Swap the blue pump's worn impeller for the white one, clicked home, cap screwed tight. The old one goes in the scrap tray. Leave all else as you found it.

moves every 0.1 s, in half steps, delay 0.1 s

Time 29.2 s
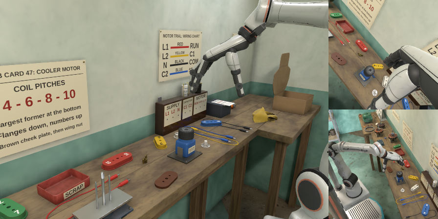C517 R546547467501600499406501533136t521485675i530648677m506649678r482650673l460647646e605501363

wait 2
Ri501500500m501500500r500485502l500497502
Ri503500500m502500500r501441491l502469509
Ri503500500m503500500r502416458l509424494
Rr503430424l511414454
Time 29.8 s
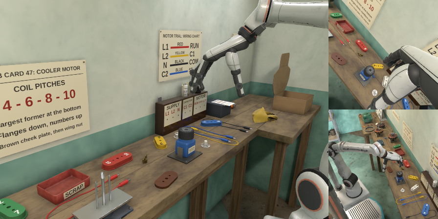C517 R546547467501600499406501533136t521485675i532648677m508649678r483589661l464609655e605501363

Rr501468434l507445436
Rr501494466l501486451
Ri501500500r501500492l499502478
Ri501498501r501500497l501501492
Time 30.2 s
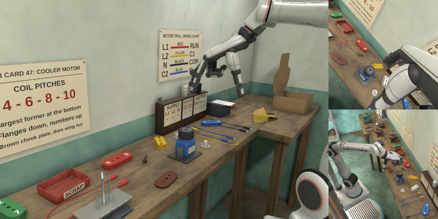C517 R546547467501600500406501533136t521484675i534648677m509649678r486557596l469555588e605501363

R494500502500508500500t500506501i500491501m500494500l501500495
R482502502500520500500t500511502i500486501m500488500l501500498
R475504502499534498500t500512501i500488500m500488500
R471504502499546498500t500513500i500490499m500488500
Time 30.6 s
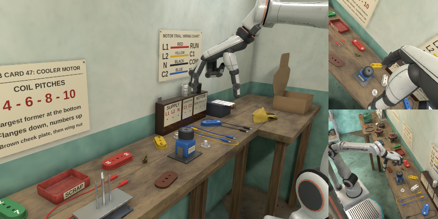C517 R542548468502600499411502546120t521495677i534634678m509638678r486557594l470555585e607502362

R471504502499554498500t500510500i500489500m500488500
R473506503500556500500t500511500i500488500m500488500
R476506504500556500500t500512500i500487500m500488500
R479506501500556500500t500511500i500490500m500488500
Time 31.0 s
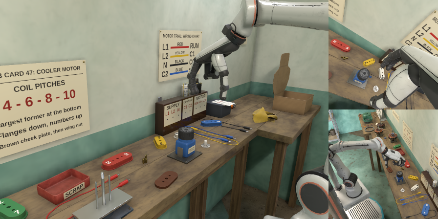C517 R537549468502600496438504578092t522509677i533620678m509624678r486557594l470555585e613503361

R481508503500556500500t500510500i500495500m500495500
R482508502499558498500t500503500i500498500m500495500
R482508502499562498500t500503500
R482510505496568498500t500501500i500498500m500498500
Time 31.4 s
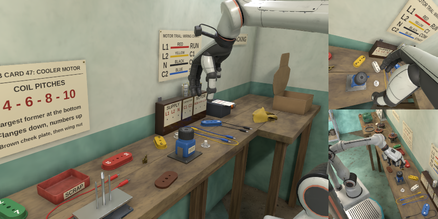C517 R532551469500600495484505599076t522517677i533614678m509615678r486557594l470555585e615502366

R482514505496578498500t500509499i500494500m500495499r500501497l500501497
R479518504496586498500t500501500i500499500m500499500r500501500l501500500
R481520503494590499500i500502500r500500501
R482522502493592500500l500500501
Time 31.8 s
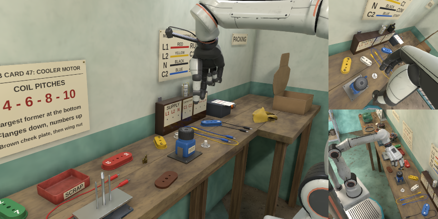C517 R528555470495600494548508588073t521519677i533613678m509614678r486557593l470555585e605500378

R482524502493594500500
R482528502494592499500
R484534501494592502500
R486540500494590502500
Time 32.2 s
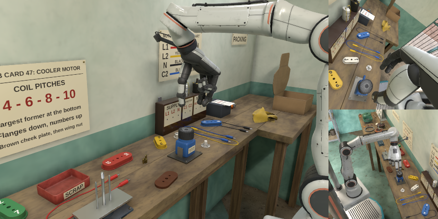C517 R525560470490599497589510545074t521519677i533614678m509614678r486557594l469556584e587501391

R488548500494586502500
R490550499495572503500
R494544499497548502500
R499530498496528500500
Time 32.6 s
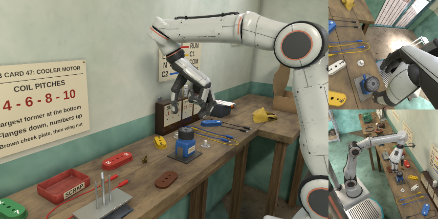C517 R522570470488599502599512493074t521519677i533614678m509614678r486557594l469556584e577505401

hold
R502502499498502501500
hold
hold
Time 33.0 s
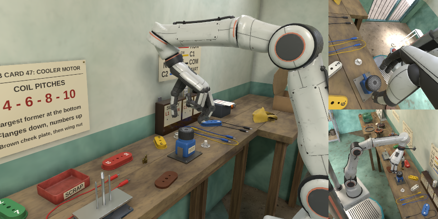C517 R522571470488599501599512488074t521519677i533614678m509614678r486557594l469556584e576505402

hold
hold
R502498499
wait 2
R501510497500506500500t500504500i500496500m500496500
R501524497500512500500t500509499m500496499r500500499l501500499
R501538497500516500500t500502500i500498500m500498500r500501500l501500500
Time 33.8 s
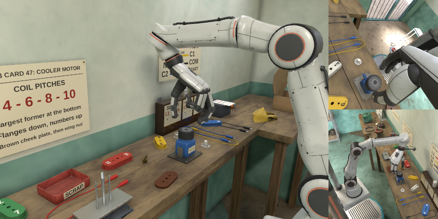C517 R522574470488599502598512484067t522522677i533611678m509611678r486557594l469556584e576506402

R498546497500518500500t500506500i500497500m500497500r500500499
R498546497500512500500t500498500i500499500m500500501r500500501
R501540497
R502528499
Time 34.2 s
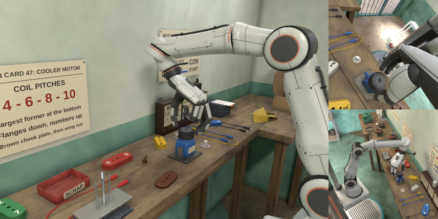C517 R522585470489599503596512475065t521523676i533610678m509610678r486557594l470556584e574506404

R502520499
R502508499
hold
R502498499
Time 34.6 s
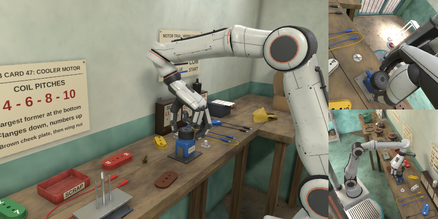C517 R522587470488599503596512475066t521523676i533610678m509610678r486557594l470556584e574506404

hold
Rt500503500i500497500m500496499
Rt500505500i500495500m500494499
R500498500500498500500i500495500
Rt500504500i500495500m500496500
R502500499500496500500t500504500i500495500m500496500
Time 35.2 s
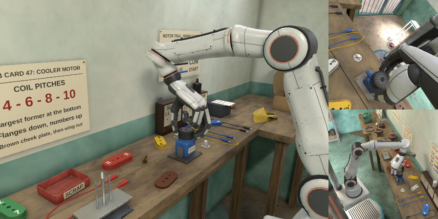C517 R521587470488599503596512476057t521527676i533605678m509605677r486557594l470556584e574507404

Ri500495500m500496500
R502498499501496502500t500499500i500501500m500496500
Rt500501500i500499500m500501500
R502498499500494500500t501516497i499491498m500494498r500500498l500500498
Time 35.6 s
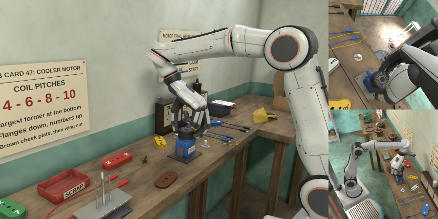C517 R522587470488599503597512479054t522527677i534603678m508601678r486557594l470556584e575506403

R501500502500476500500t502533492i498482496m500487495r500500496l500500496
R501498502500452500500t503544487i498477494m500480493r500500496l501500496
R502498503503424501500m500482494r500500496l501501496
R502498503503402501500i498476494m500482494r500500496l501501496
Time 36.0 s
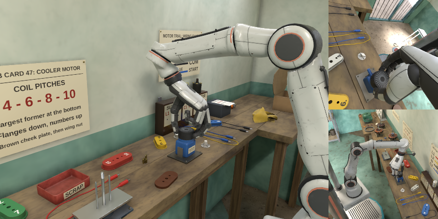C517 R522587470488599498598512513049t523530676i534602678m509599677r486557589l470556580e578504399

R500498504503392501500r500500496
R498498504501390502500r500501496l500501497
R498498501501392502500m499481494r500501496l500501497
R497498499502394503500
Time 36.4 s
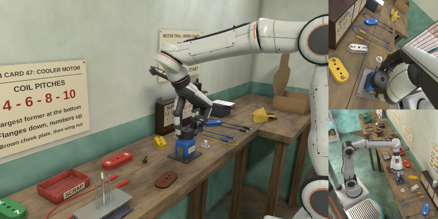C517 R522587470493599490565512575049t521530676i534601678m509600677r486557585l470557576e593500387

R497498499502400503500t504542487r499501496l500501497
R497498499502408503500
R496496498502418503500
R498496497500428504500r500502499l500501499
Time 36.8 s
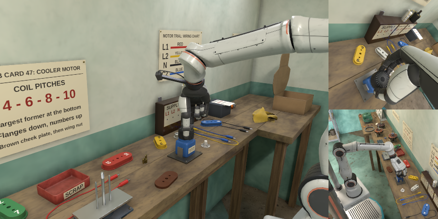C517 R521587471503599488491512599049t521531676i534602678m508600677r486558581l469559573e604500378

R498498497500436504500
R498498497499438503500
R498496497499440503500r499502499
R498496497498444504500
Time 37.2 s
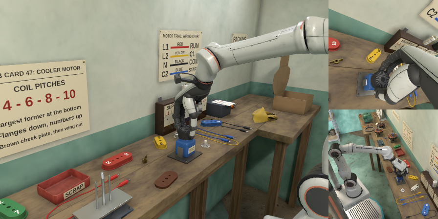C517 R521587471508599490450512586049t521531676i534602678m508600677r486560580l469560572e606500375

R497496495498446504500
R497496495498446501500
R497496495498442501500
R497496495497442502500
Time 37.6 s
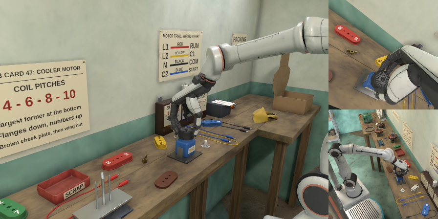C517 R521587470511599495419512557049t520531676i534602678m508600677r485561579l469560572e603500377

R498496494497444502500
R498496494498438501500
R498496494497432499500
R498496494497428499500
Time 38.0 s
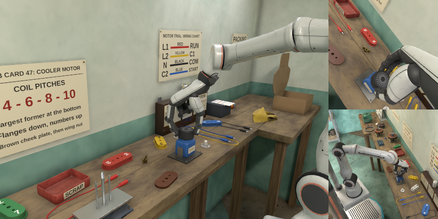C517 R521587470512599500402512515049t520531676i534602678m508600678r485561579l469560572e598499385

R500496493497424499500t507542487m500480493
R501496494497418499500
R501496494496412498500
R503496493498410497500
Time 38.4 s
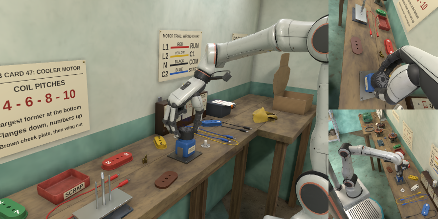C517 R521587470510599507411512456049t521531676i534602678m508600678r485561579l469560572e591501398

R503496493498410497500
R503496493498422497500
R504496495498440497500
R504496495499466498500
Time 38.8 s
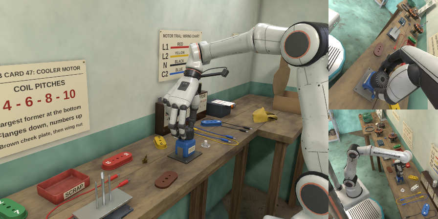C517 R521586470505599511453512413049t521530676i534601678m508599677r485561579l469560572e583505408

hold
hold
Rt504535491i498481496m500485495
R502496496501504497500t501514498i499493499m500494499
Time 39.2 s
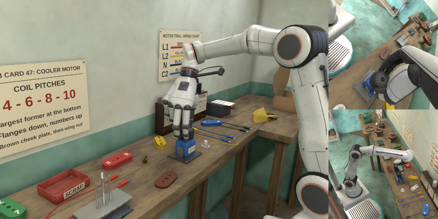C517 R521586470504599511462512408049t522530676i534601678m508599677r485561579l469560572e583506409

Rt500499500i500501500m500501500
R503498498500508500500t500499500m500501500
R504498500500526500500t501499500i500502500m500502500
R504500500500548500500t501499500i500503500m500502500
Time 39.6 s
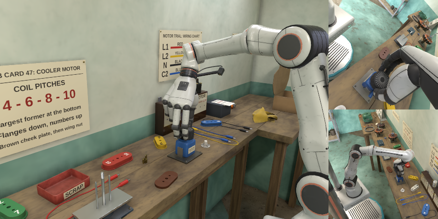C517 R521586470505599510454512412054t521527677i534603678m508601678r485561579l469560572e584505408

R503500501500570500500t501496500i500505500m500505500r500499501l500499501
R501500502500588500500t501495500i500505500m500507500r500498506l501497504
R499498503501594502500t500497500r500498505l502496506
R502496503503590501500t500500499r500498509l501499506
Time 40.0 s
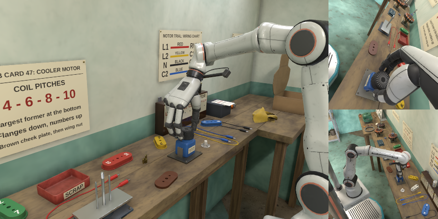C517 R521587470511599505417512445064t522523677i534608678m508607678r486559583l469557575e591502399

R502496503504588502500t500502500l501499504
R501498502502582503500r500499507
R501498502502574503500r500500503l500500502
R501498502504572502500r500500503l500500502
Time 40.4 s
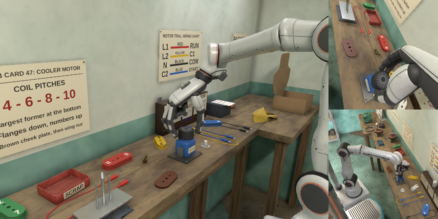C517 R521587470513599498401513504063t522524677i534609678m508609678r486557591l470556580e598500386

R501498502503568501500l501500502
R501498502503562501500l501500502
R502498503503560501500l501500502
R501498502503558501500l500500502
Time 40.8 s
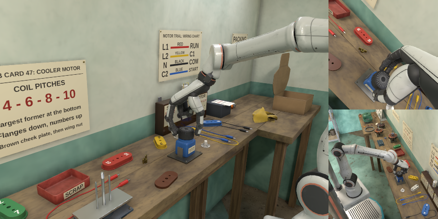C517 R521586470511599492418513555063t522524677i534609678m508609678r486557594l470556583e603499378

R501498502503558501500
R503498501503558501500
R501498502503558501500
R501500502502556499500
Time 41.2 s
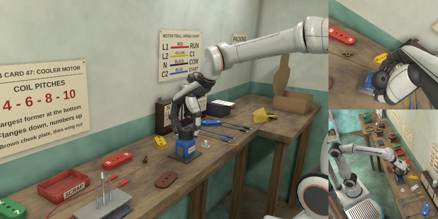C517 R521586470507599489444513582063t522524677i534609678m508609678r486557594l469556584e606500375

R501500502502560499500
R503500501502566499500
R502500499500570500500
R500500500499576498500
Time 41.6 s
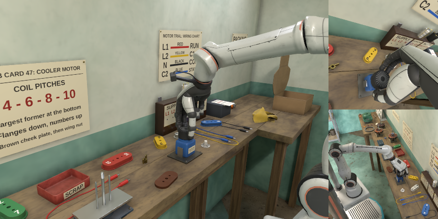C517 R522586470501599488487512598063t522524677i534609678m508609678r486557594l469556584e605500377

R501500502499590498500
R503500501499602498500
R502500499499606498500
R501500497498612497500
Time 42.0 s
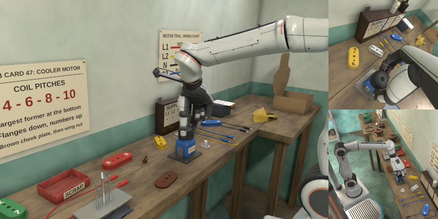C517 R522586470492599490553513584063t522524677i534609678m508609678r486557594l469556584e593500387

R501502497498614497500
R501502497498602497500
R502502499497580499500
R502502499497552499500t500505500i500494500m501495500
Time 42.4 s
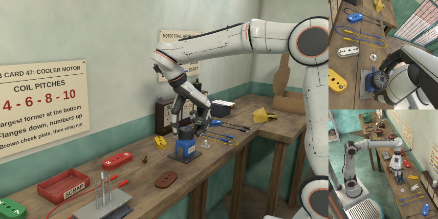C517 R522586470488599498597512522063t522524677i534609678m508609678r486557594l469556584e579503398

R503500501499526498500
R501500502t500505500i500494500m500495500
R503498501500504500500t500499500i500494500m500495500
Rt500499500i500498500m500495500
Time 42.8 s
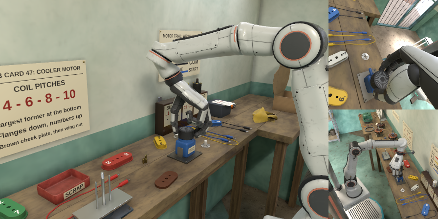C517 R522586470488599500599512504054t521528677i534603679m509604678r486557594l469556584e577504400

Rm500495500
R500500500498490501500t500502500i499497500m500499500
R500500500500468500500t501517497i499490498m500494498r500500498l501500499
R501498502500440500500t503532492i498482495m499487495r500500496l501501496
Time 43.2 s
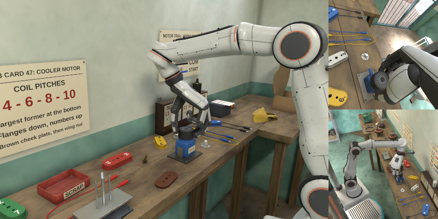C517 R522586470488599498599512509053t521527677i534602679m509601678r486557594l469556584e578504399

R499498503501410502500t504544486i497476493m499480492r500500496
R499498503501392502500t504543487r500500496l501501496
R498496501503384501500t504543487i497475494m500480493r500500496l501501497
R498496501502386503500r500501496l501501497
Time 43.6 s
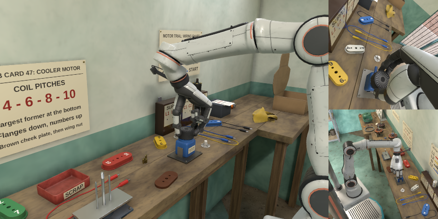C517 R522586470492599490571512570049t521530676i534600678m508599677r486557589l470557580e591500388

R497498499502392503500r500501496l500501497
R497498499502400503500
R498498497502414503500r500501496l500501497
R498496497502428503500
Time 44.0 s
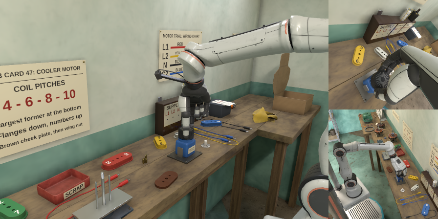C517 R521586471502599488493513599048t520530676i534600679m509600677r486558584l469558576e604499378

R498496497501434502500i497475493r500501496l500501497
R498498497499436503500
R498496497499440503500t505542487r499502498
R500496496499444503500
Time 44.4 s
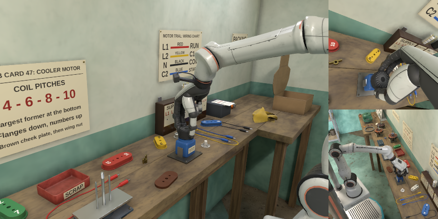C517 R521586471508599490448513585048t520530676i535600679m509600677r486559580l469559573e606500375

R500496496499444503500
R500496496499442503500
R500496496498442501500
R500496496498444501500
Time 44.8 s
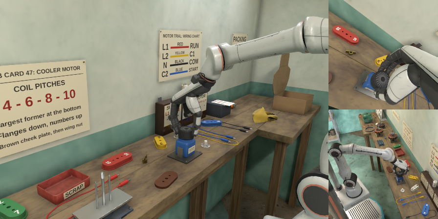C517 R521586471510599494420512559048t520531676i535600679m509600678r486560580l469559573e603500377

R500496496498442501500t507542487r500501499
R500496496498436501500
R501496494497432499500
R501496494497428499500
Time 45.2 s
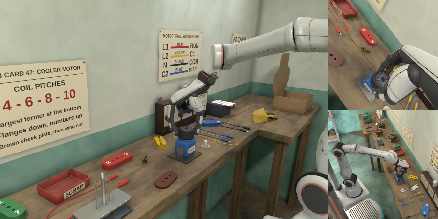C517 R521586470512599499402512517048t520531676i535600679m509600678r486561579l469559573e599499384

R501496494497424499500
R503496493497418499500
R504496495499414498500
R504498495499408498500
